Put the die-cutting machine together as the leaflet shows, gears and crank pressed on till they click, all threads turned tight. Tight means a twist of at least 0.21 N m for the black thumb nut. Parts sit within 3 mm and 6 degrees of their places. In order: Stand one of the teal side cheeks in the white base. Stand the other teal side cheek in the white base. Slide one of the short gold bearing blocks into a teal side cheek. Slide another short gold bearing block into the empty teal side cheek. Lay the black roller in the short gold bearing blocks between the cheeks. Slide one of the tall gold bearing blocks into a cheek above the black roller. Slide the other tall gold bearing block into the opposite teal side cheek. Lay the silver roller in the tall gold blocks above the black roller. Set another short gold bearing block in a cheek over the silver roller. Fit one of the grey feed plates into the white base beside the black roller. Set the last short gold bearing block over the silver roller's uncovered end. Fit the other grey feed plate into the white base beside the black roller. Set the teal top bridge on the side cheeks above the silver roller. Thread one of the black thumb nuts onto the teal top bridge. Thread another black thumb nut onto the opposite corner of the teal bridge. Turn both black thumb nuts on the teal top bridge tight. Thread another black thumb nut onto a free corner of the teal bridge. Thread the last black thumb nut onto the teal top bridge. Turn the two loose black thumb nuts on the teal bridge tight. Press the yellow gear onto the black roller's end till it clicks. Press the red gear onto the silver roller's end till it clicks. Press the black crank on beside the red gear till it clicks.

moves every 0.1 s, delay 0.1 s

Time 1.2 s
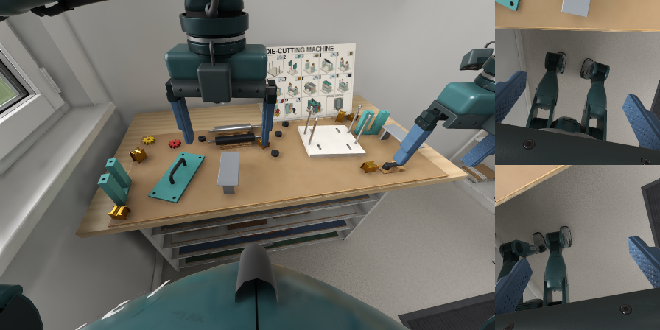C545 R586556311500600501600500497110e623494245 L495546310501600499600499496110e421502303

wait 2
R502500500500501500500
R505500499501502501500
R508500498501503502500
R510500497501504502500e505506490
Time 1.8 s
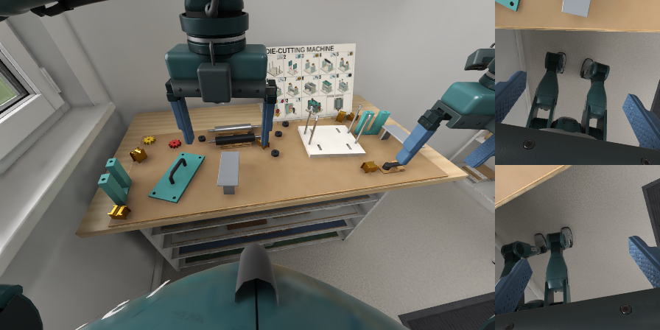C545 R588556311499600502600501494110e624495244 L495546310501600499600499496110e421502303

R512501497501504502500e506506488
R513502496502505504500e508511486
R514503495502506505500e510515485
R514504495501506505500e510517485
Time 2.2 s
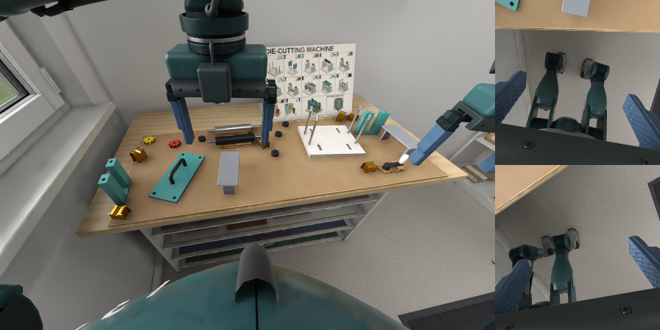C545 R593557309494600504599507487110e627499239 L495546310501600499600499496110e421502303

R513506495501506506500e510520486
R512509496502506507500e511525486
R509511496502505507500
R505514497501504508500
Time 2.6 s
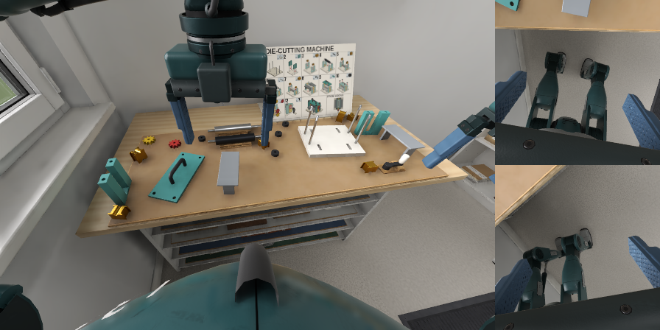C545 R599560307484598508596517479110e632508233 L495545310501600499600499496110e421502303

R500515499500502509500e510533495
R496516501500501509500e509536500
R491517503500499509500e507535505
R485517505500497509500e506536509
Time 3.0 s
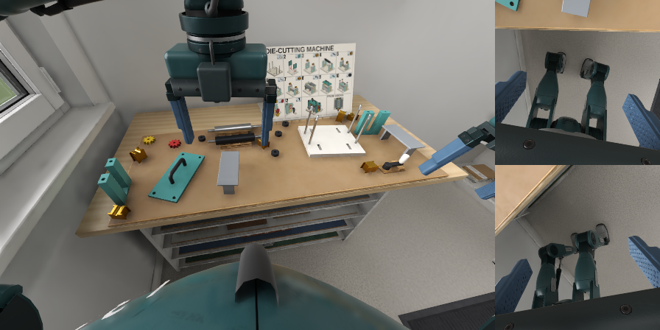C545 R598567307471595509592531476110e636522230 L495545310501600499600499496110e421502303

R479516507500496509500e504534515
R474514510500494508500e502533521
R470512511500492506500e499529526 Le500498500
R467509511501490504500e496523531
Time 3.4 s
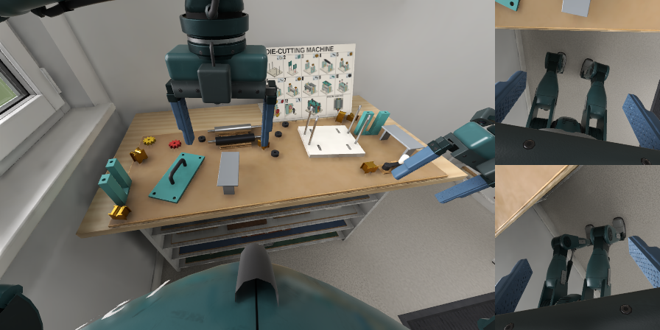C545 R588575310458591506589542483110e637539237 L495546310501600499600499496110e421503303

R464506511501488503500e494519534
R464504511501487501500e492513536
R464502510501487499500e490506538
R465501508502487497500e487500539
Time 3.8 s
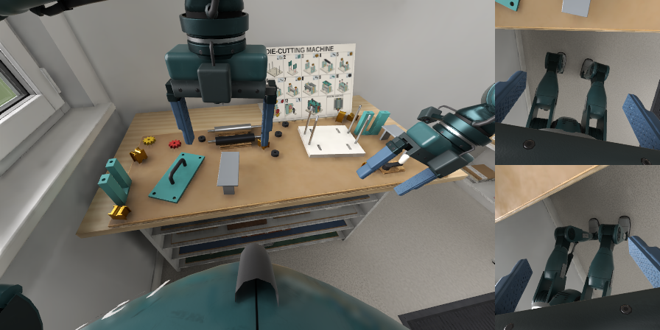C545 R572577315455589499589545501110e635547252 L495546310501600500600499496110e421502303

R467499507502487495500e488495535
R470498506502487494500e486489535
R473498505503488492500e485487533
R477497504503489491500e484485530
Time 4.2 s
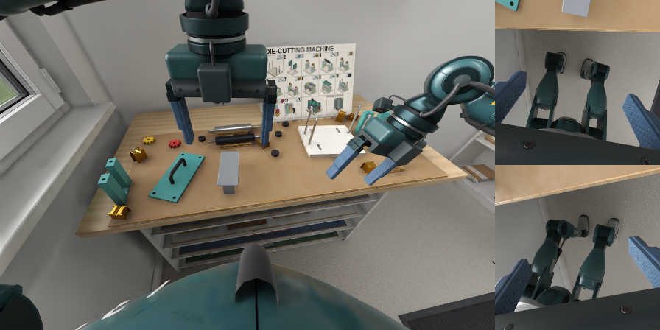C545 R558576319464593493591536520110e629544268 L495545310501600499600499496110e421502303

R480496503503490490500e484482527
R484497503504491490500e485480523 Le499498500
R488498503504491490500e485479519
R491497503504493491500e485479516
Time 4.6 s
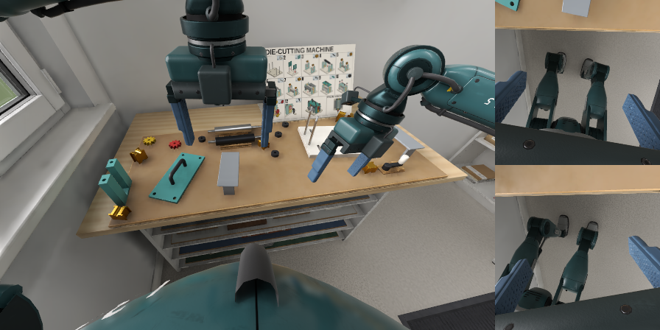C545 R549575320481598494591520536110e622537281 L495546310501600499600499496110e421502303

R493496503503494491500e487481513
R495497502503495492500e487482511
R497497502503497493500e491485507
R498498502503497494500
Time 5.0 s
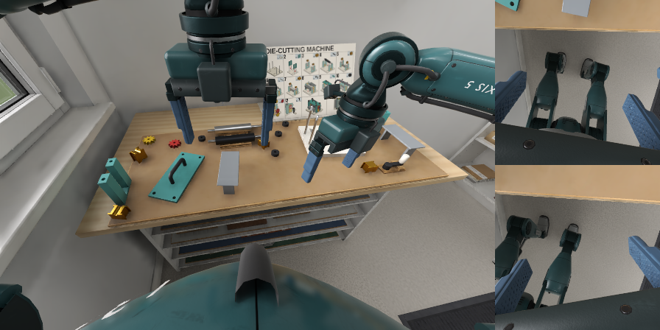C545 R546573321494600498589506544110e616528287 L495545310501600499600499496110e421502303

R499499502502498496500
R499499501501499498500e496493502
hold
hold
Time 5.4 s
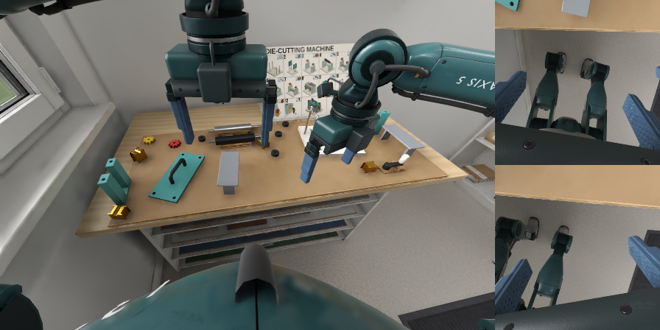C545 R546573322500600500588500547110e614524288 L495546310501600499600499496110e421502303

hold
R500499500
R500495500e500496500 L500495500e500497501
R500488500e500488500 L500488500e500489501
R500481500e500481500 L500481500e500481500
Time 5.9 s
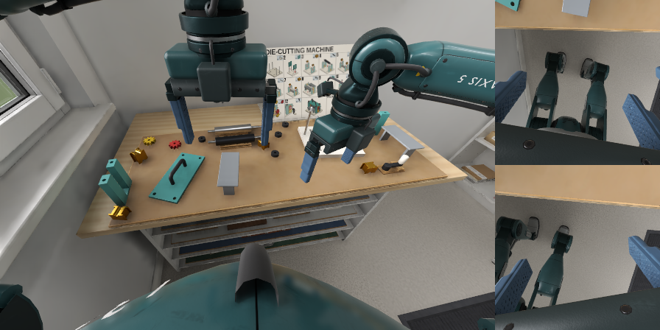C545 R546572322500600500588500547110e613525288 L495545310501600499600499496110e421503303

R500476500e499478500 L500476500e501478499
R500475500e499478500 L500475500e501479499
R500480500e499481500 L500479500e500481500
R500481501e500481501 L500480500e500481500
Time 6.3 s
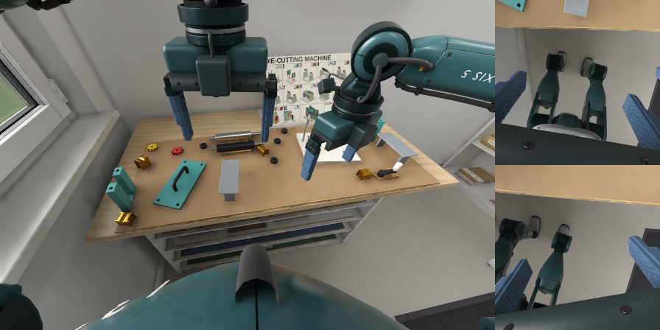C545 R546571322500600500588500547110e613524288 L495544311501600500600499496110e421503303

R500482500e500481501 L500482500e500481501
R500483500e500481500 L500484500e500481501
R500488500e500484500 L500488500e499484501
hold
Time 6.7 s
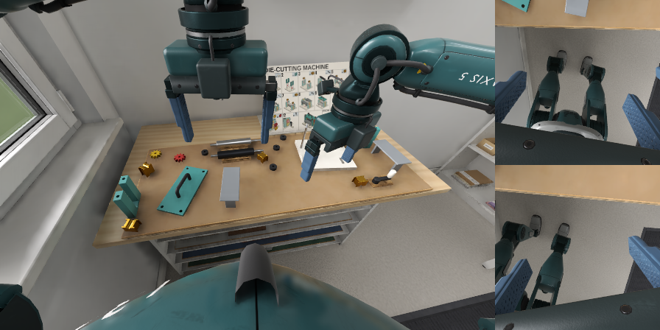C545 R546572322500600500588500547110e613525289 L495545311501600499600499496110e421503303

L500500500
hold
hold
hold
hold
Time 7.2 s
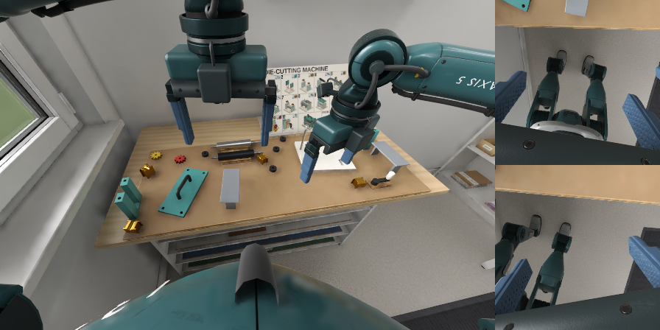C545 R546573322500600500588500547110e613524289 L495546310501600499600499496110e421503303

B504496502
B509491506
B515485509
B521480512
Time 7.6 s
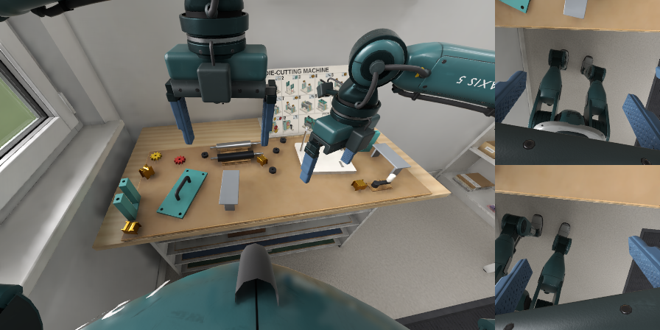C545 R546573322500600500588500547110e613524288 L495545310501600500600499496110e420502303

B526476515
B529473518
B532470519
B534467521
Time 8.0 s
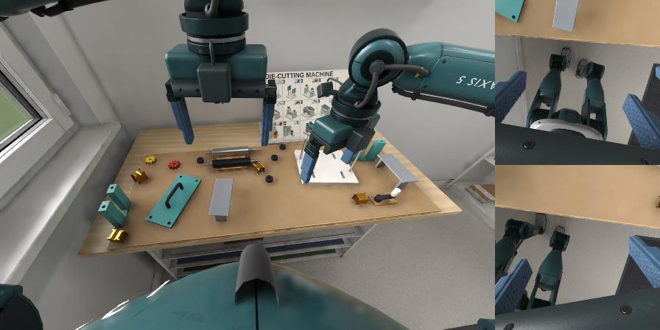C545 R546573322500600500588500547110e612524286 L495546310501600500600499496110e420502302

B536465522
B537465522
B537466521
R500500500 B535468521
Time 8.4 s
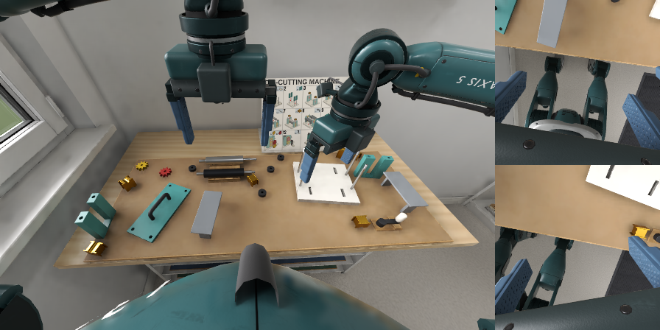C545 R546573322500600500588500547110e612524286 L495546310501600499600499496110e419502302

B533469520
B529472518
B525476515
B520480512
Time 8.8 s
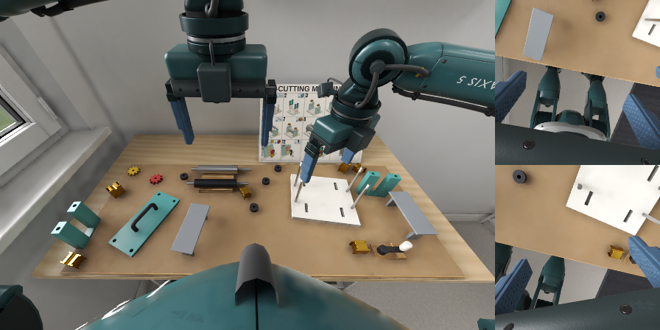C545 R546573322500600500588500547110e612524286 L495546310501600499600499496110e419502302

B515485509
B510490507
B505496503
hold
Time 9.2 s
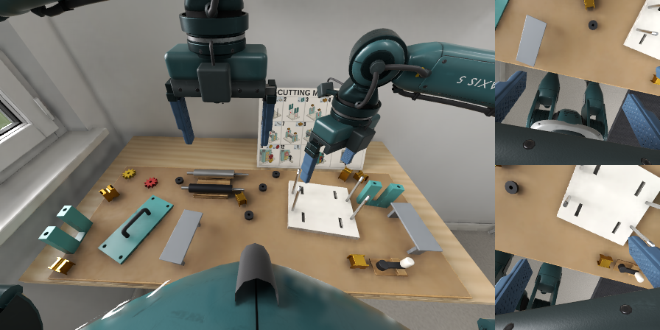C545 R546573322500600500588500547110e613524288 L495546310501600499600499496110e420502303

hold
hold
hold
hold
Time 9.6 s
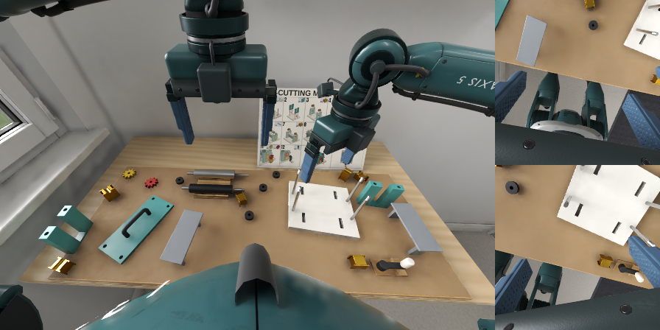C545 R546573322500600500588500547110e614524288 L495545310501600499600499496110e421502303

hold
R512503503500504500500 L486506500500494500500
R526506507500508500500 L471513500500488500500
R536508509500511500500 L460519499500484500500
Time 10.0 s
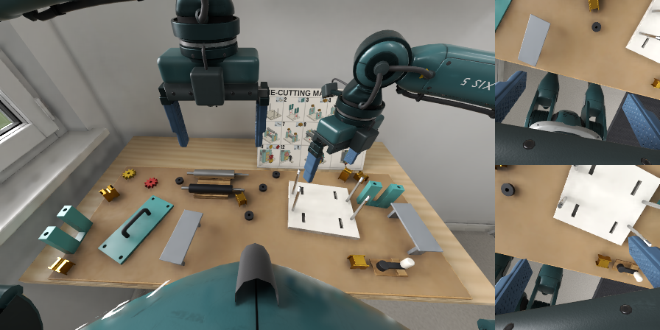C545 R550574323500600500590500543110e615525287 L490547311501600500600499502110e418503302

R542510511500513500500 L454521499500482500500
R545511512500514500500 L452522499500480500500e456515476
R546511512500514500500 L451523499500480501500e459515473
R545512511500513500500 L451522499500480501500e461518471
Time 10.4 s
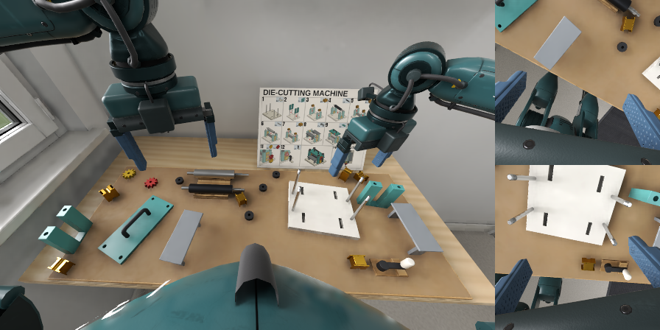C545 R569578328499600500597501524110e623529278 L470557310501600500595499530110e400510294

R545513512500514499500 L451522499499480501500e463521469
R544516512500514499500 L450523499500480501500e465523465
R543519512500514500500 L450523499500480501500e469522462
R542523511500514500500 L450523499500480501500
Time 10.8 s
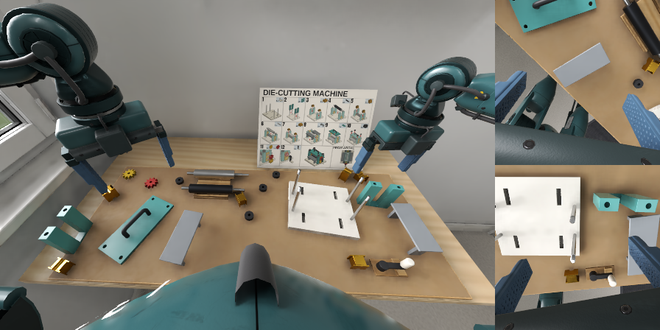C545 R589585333499600500600501503110e629532270 L449567310501600500582500558110e383519280

R538526510500514499500 L451522499500480501500
R533526509500513499500 L450522498500480500500
R527522507501510500500 L451522499500480500500
R516512504501506500500 L451522499500480501500
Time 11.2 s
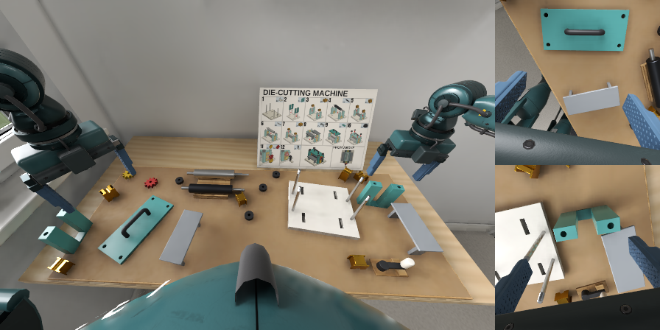C545 R605596337500600499599500483110e630536266 L427577310501600500560499580110e372530262

L451522499500480501500
L451523498500481501500
R499500500 L451523498500480501500
L451522499500480501500
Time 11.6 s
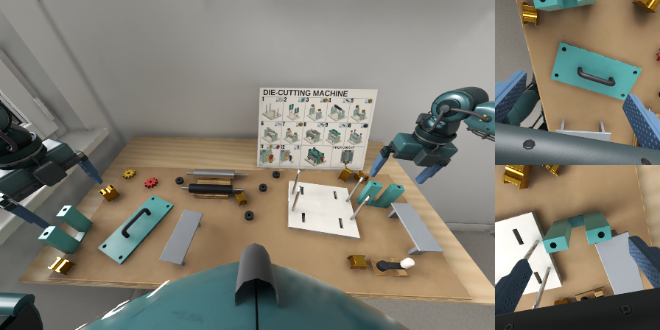C545 R608598337500600500598500480110e631537266 L405587310501600500533500594110e368537246

L452521499500481501500
L456520498500482501500
L463517499500485500500
L479510500501491500500
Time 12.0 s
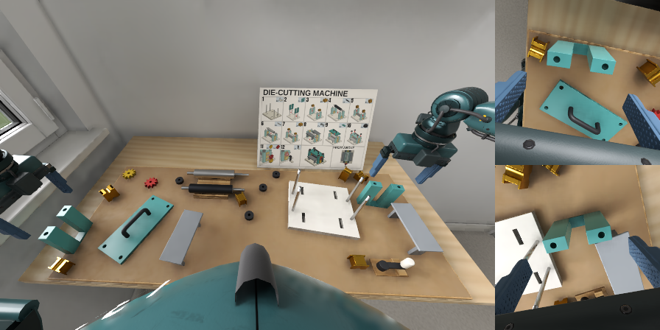C545 R608598337500600500598500480110e631537266 L385596309500600500505500600110e368540237

L493503500
L500500500500500501500
hold
R500501500 L501501500
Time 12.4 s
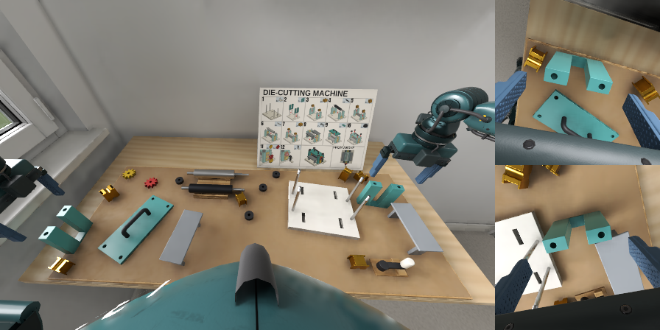C545 R608598337500600500598500480110e631537266 L381598309500600500500500600110e368540235

R500509501 L502508501
R500518502500499499500 L503517502501500499500e501503501
R500524502e498503505 L503524502e501503503
R500526502 L502525501501501499500
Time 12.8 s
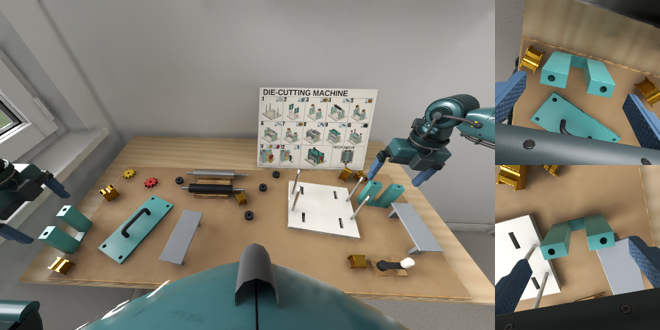C545 R607603338501600500598499481110e630538266 L382603310501600501499499600110e368540236

R500521501 L501520500
R500515500 L501514500
R501507500 L501507500
L500502500
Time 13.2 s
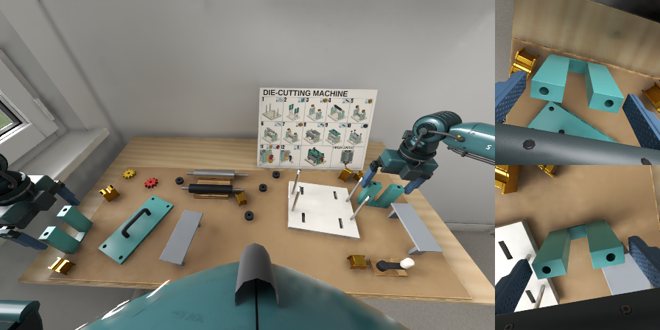C545 R608612338501600500598499481110e630540268 L383611310501600501500499600110e368541237

hold
hold
R500500500500500500460 L500500500500500500460
R500500500500500500460 L500500500500500500460
R500500500500500500460 L500500500500500500460
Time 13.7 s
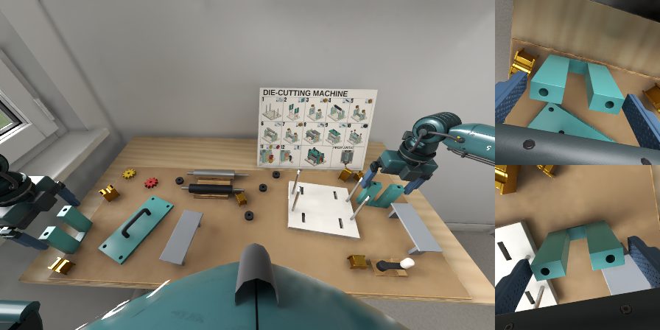C545 R608612338501600500598499481104e630540268 L383611310501600501500499600104e368541237

R500500500500500500460 L500500500500500500460
R500500500500500500460 L500500500500500500460
R500500500500500500490 L500500500500500500490
R500500500500500500490 L500500500500500500490
R500500500500500500490 L500500500500500500490
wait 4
R500486500
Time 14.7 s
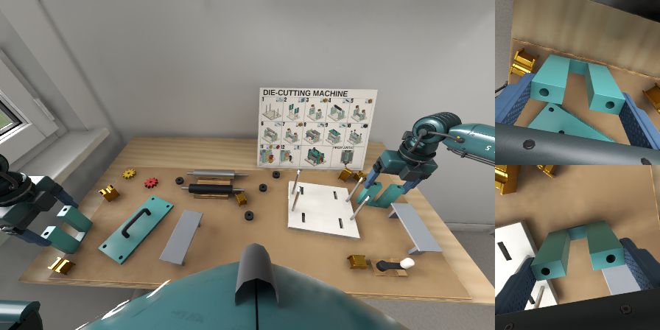C545 R608612338501600500598499481092e630540268 L383611310501600501500499600092e368541237

R500472500500501500500
R499461501501507500500
R499458500500514500500
R500461500500524500500
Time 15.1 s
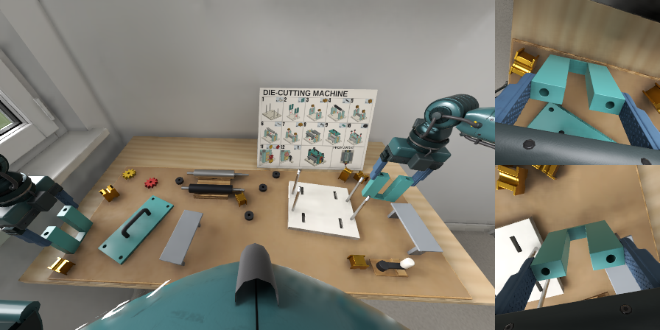C545 R608599338501600501596499473092e630538266 L383611310501600501500499600092e368541237

R500467500500533500500
R499470499500536501500e499489501
R497470499500537501500
R494471498500538500500
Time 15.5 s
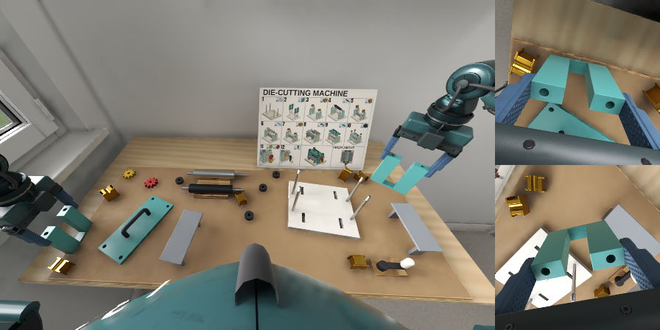C545 R607584338500600500572500430092e630533266 L383611310501600501500499600092e368541237

R490473496500537500500
R484478493500537500500
R478482491500537500500
R474490489499537500500
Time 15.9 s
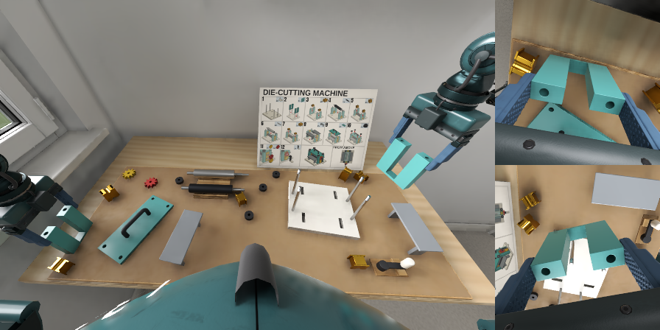C545 R602574336500600500523500403092e630530266 L383611310501600501500499600092e368541237

R472496488500534501500
R472503487500521501500e499496501
R473508488
R484506493
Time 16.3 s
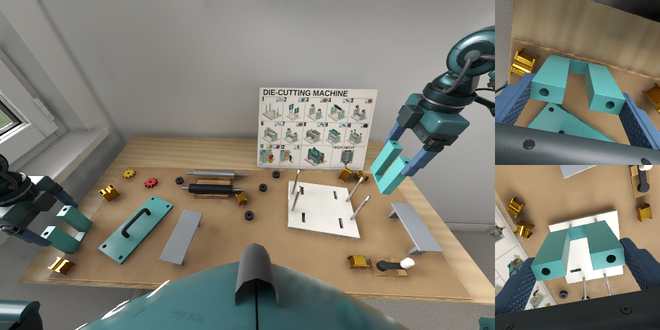C545 R589573331500600500483500401092e630529267 L383611310501600501500499600092e368541237

R495501498
R500499500500500500500
R500499500
hold
R497501501
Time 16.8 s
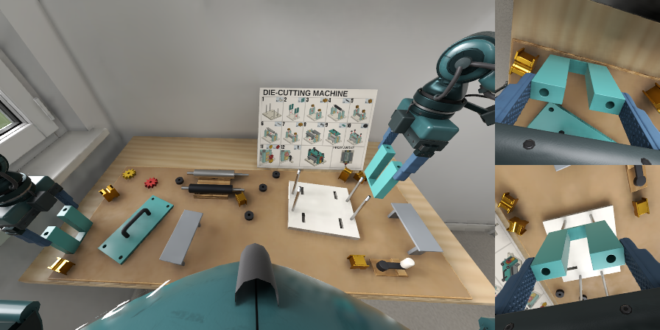C545 R587575329500600500483500401092e629529267 L383611310501600501500499600092e368541237

R495503501
R494505502500500499500
R494505502
R496505501
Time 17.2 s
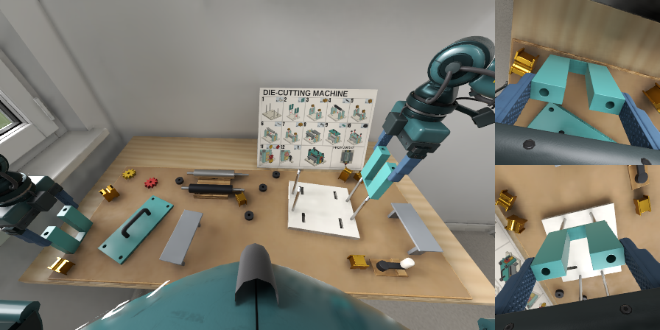C545 R585576330501600500483500401092e629529269 L383611310501600501500499600092e368541237

R499505500
R500507499
R500508499
R500507500
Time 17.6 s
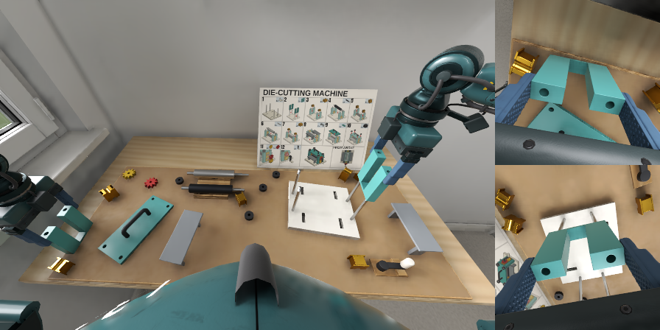C545 R584580330501600500483500401092e628530269 L383611310501600501500499600092e368541237

R500504500
R500502499
R500501499
R501500500
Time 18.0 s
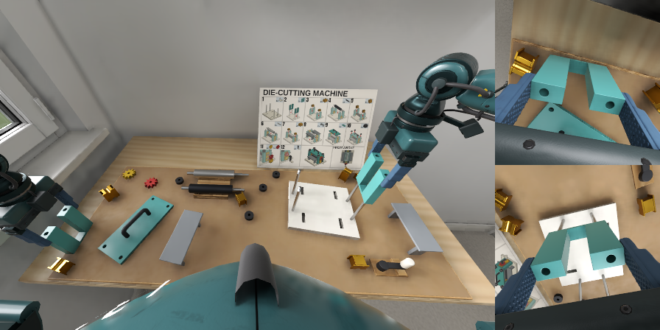C545 R584582330501600500483500401092e629531269 L383611310501600501500499600092e368541237

hold
R500500501
hold
R499500501
R499500500
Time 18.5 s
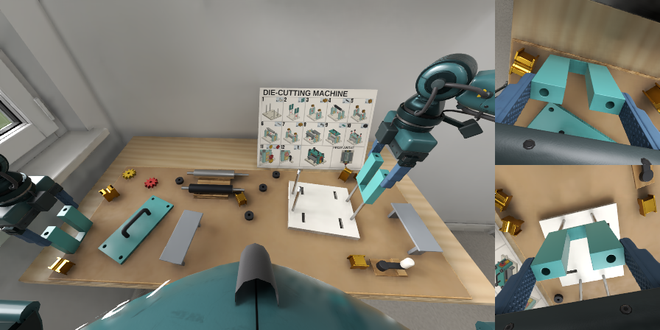C545 R584582330501600500483500401092e629531269 L383611310501600501500499600092e368541237

R499502499
R500502499
R501501500
hold
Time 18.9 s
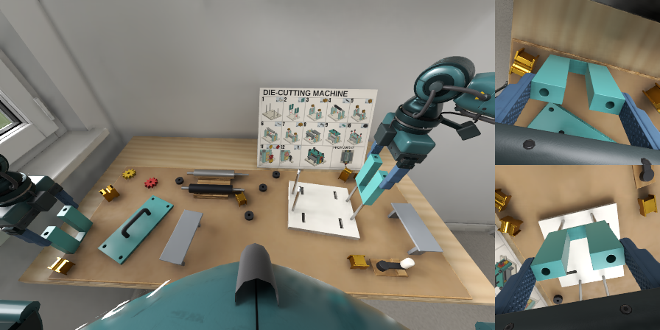C545 R584583330501600500483500401092e629531269 L383611310501600501500499600092e368541237

hold
hold
R500515500
R500532500
R500543500
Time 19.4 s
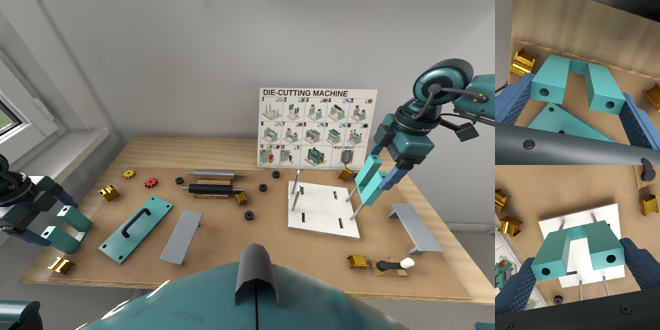C545 R584586330501600500483500401092e629532270 L383611310501600501500499600092e368541237

R500545500
R500536500
R500524499e500504503
R500511499
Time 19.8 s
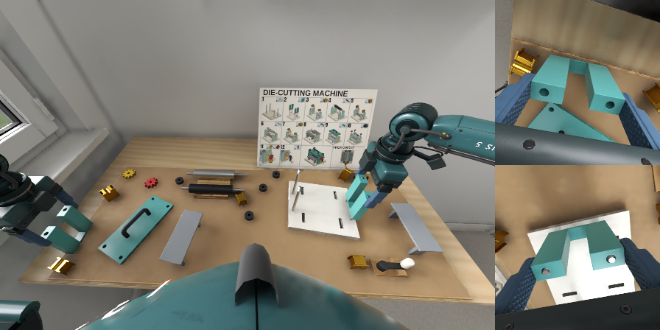C545 R584604330501600500483500401092e628538270 L383611310501600501500499600092e368541237

R500502500
hold
hold
R500499500500500500512 L509490502
R500497500 L520480505
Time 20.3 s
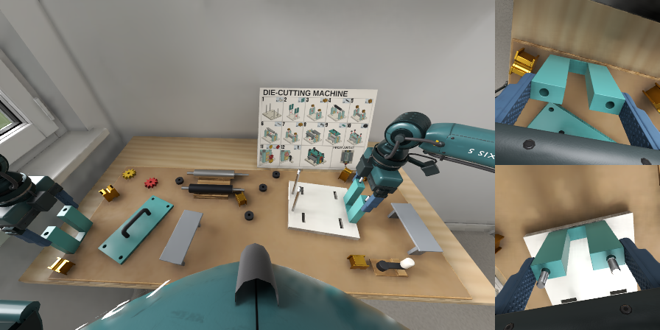C545 R584608330501600500483500401092e628538271 L383611310501600501500499600092e368541237

R500485500 L532474507500501500500
R500472500500503500500 L542472509
R500467500500514500500 L545472510500502500500
R502469500500527501500 L546473510
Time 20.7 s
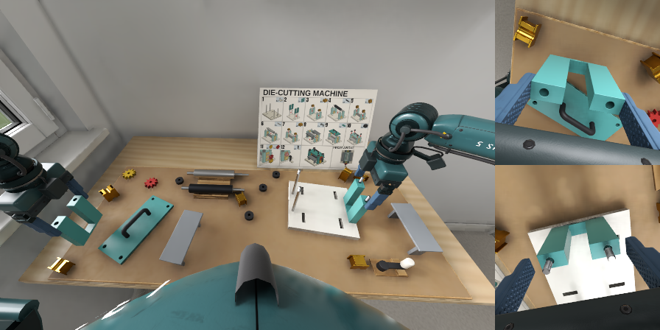C545 R584601330501600500481501402104e629536270 L396601313501600501501499600092e368539243

R506475503500535501500 L546473510500502500500
R511481507500539501500 L546473510
R516487510501541501500 L547475510501501500500e510484536
R520493512501540501500 L548479509501502500500e513479537
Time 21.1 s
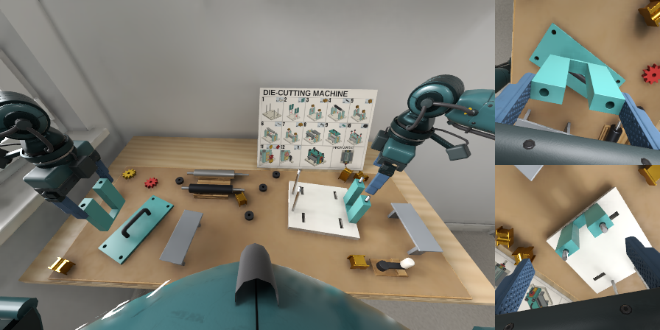C545 R587589332500600501437501423104e629533269 L416590317501600500504500600092e370535257

R521497513500540501500e500495499 L549482510
R521499513500540501500 L550485510500502500500
R521499514500540501500 L551489511
R522500513500541501500 L553492511500502499500
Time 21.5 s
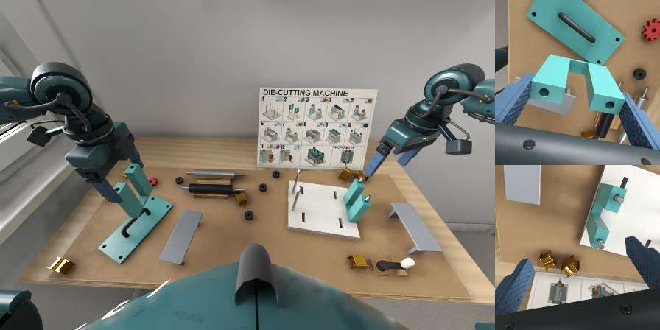C545 R596587337499600502404500474104e629532268 L438581320500600500507500600092e378526274

R521502514500541501500 L553493510
R519504515500540502500 L552494510500502500500
R517507516500540502500 L553495510e540487535
R516510517500541501500 L553495510501501500500e544488532
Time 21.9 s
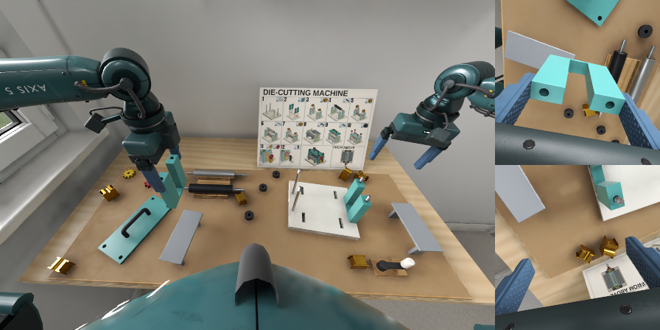C545 R605588343498600503406497535104e629533270 L461579325500600500509500600092e393521293

R512513518500541501500 L552494510501502500500e544492528
R509516517500541502500 L552494510e546495525
R506517517500540502500 L552494511500502499500e547495521
R503519516500540502500 L552494510e548495517
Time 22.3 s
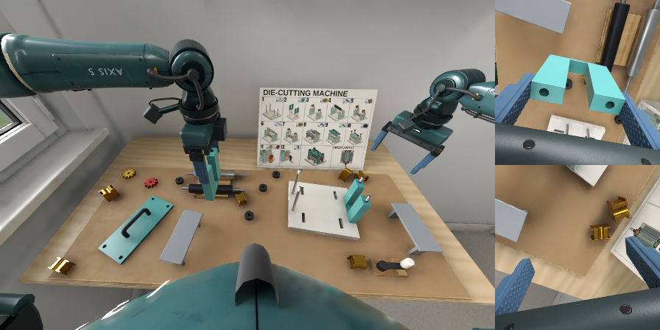C545 R610594351498600504445495583104e626534274 L484577329500600500511500599092e413517306

R499520515500541503500 L552494510500502500500
R498521514499541503500 L551495510
R497520514499541503500 L552495509500501500500
R496520514499541503500 L552494509500502500500
